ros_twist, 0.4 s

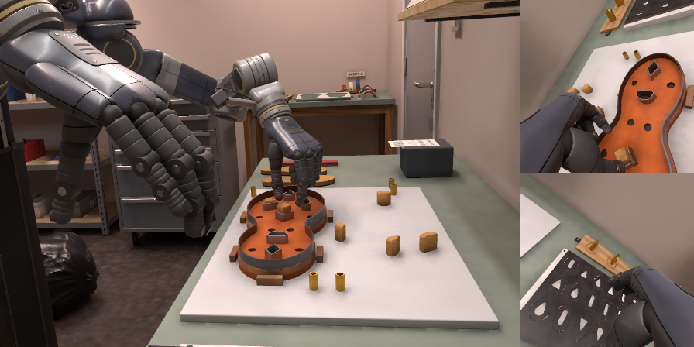R 417 -442 216, 0 0 -100, 100 0 0, 96, tips 15 -12 123, 21 106 124, 4 106 125, -13 107 122, -28 104 102. L 467 49 76, -3 -4 -100, -77 64 0, 27, tips 13 -13 126, 15 -67 125, 7 -44 74, -10 -41 65, -21 -39 59. Base. Camera 593 -780 331, -20 95 -24, 98 20 -6

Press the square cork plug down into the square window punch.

right_twist: {linear: {x: 0.000, y: -0.001, z: -0.001}, angular: {x: 0.00, y: 0.00, z: 0.00}}
right_gripper: {position: 0.096}
right_thumb: {thumb_x: 0.000, thumb_y: 0.000, thumb_z: 0.000}
right_index: {index_x: 0.000, index_y: 0.000, index_z: 0.000}
right_middle: {middle_x: 0.000, middle_y: 0.000, middle_z: 0.000}
right_ring: {ring_x: 0.000, ring_y: 0.000, ring_z: 0.000}
right_little: {little_x: 0.000, little_y: 0.000, little_z: 0.000}
left_twist: {linear: {x: -0.001, y: -0.001, z: -0.025}, angular: {x: 0.00, y: 0.00, z: 0.00}}
left_gripper: {position: 0.014}
left_thumb: {thumb_x: -0.001, thumb_y: -0.009, thumb_z: -0.003}
left_index: {index_x: 0.000, index_y: 0.000, index_z: 0.000}
left_middle: {middle_x: 0.000, middle_y: 0.000, middle_z: 0.000}
left_ring: {ring_x: 0.000, ring_y: 0.000, ring_z: 0.000}
left_little: {little_x: 0.000, little_y: 0.000, little_z: 0.000}
cmd_vel: {linear: {x: 0.000, y: 0.000}, angular: {z: 0.000}}
